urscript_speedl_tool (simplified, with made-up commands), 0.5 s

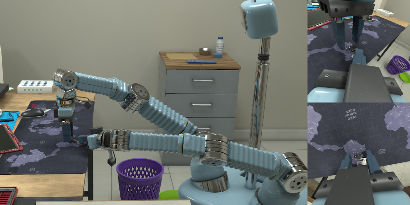R -302 669 1649, 3 100 1, -3 -1 100, 44. L -248 679 1645, -70 27 66, 68 1 73, 0. Camera 701, 1 30 95, 100 -3 0

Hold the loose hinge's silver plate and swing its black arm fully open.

right: speedl(in_tool([-0.001, -0.001, 0.003, 0.00, -0.02, 0.00]), a=5)
right: rq_move(136)
left: speedl(in_tool([-0.035, 0.000, 0.008, -0.01, 0.00, 0.01]), a=5)
left: rq_move(255)
